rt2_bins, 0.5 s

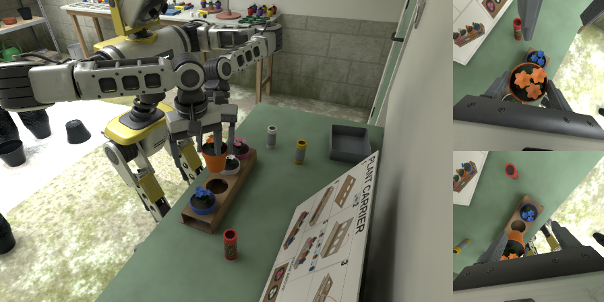R 440 -200 236, 0 0 -100, -51 -86 0, 89. L 413 -109 188, 26 -46 -85, -87 -50 0, 72. Base. Camera 828 -569 664, -50 61 -62, 79 61 -3

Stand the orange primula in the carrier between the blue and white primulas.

0 128 128 128 128 128 128 49 128 128 86 128 128 128 93 128 128 128
